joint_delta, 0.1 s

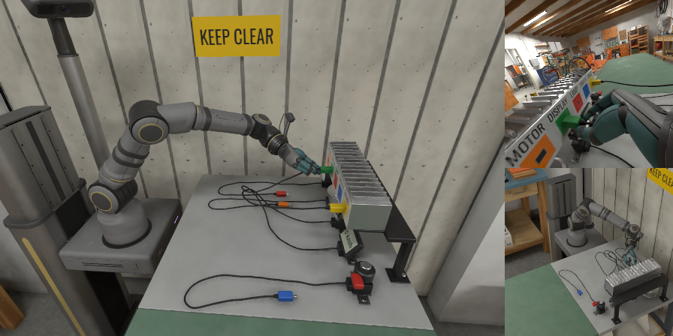R joints 8 30 38 85 89 -70 -6, 644 43 160, 87 -3 -49, -3 -100 0, 6, tips 13 26 104, 13 53 104, 5 37 57. Torso joints 454. Base. Camera 527 -606 536, -8 86 -50, 100 8 -2

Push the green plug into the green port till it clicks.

R503494501503503501497517t499489501i499511501m500500504 B500500500
